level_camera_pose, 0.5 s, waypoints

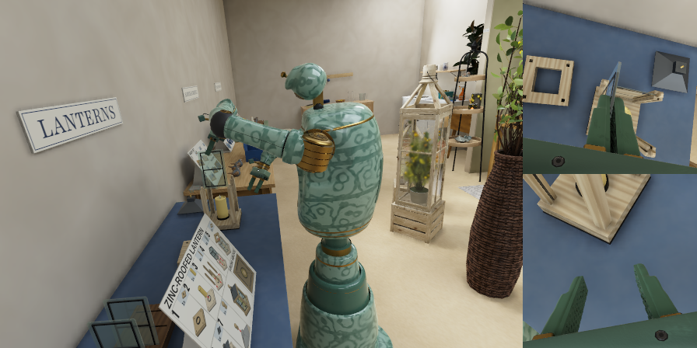R -107 582 1445, -50 76 -41, -64 -1 77, 52. L -271 297 1236, -52 85 0, 1 0 100, 3. Base. Camera 689, -3 33 95, 99 10 0
R473645611450576459436499577052 L432574559448585500501500600003 B500500500

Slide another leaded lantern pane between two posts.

L431576559448585500500500600000
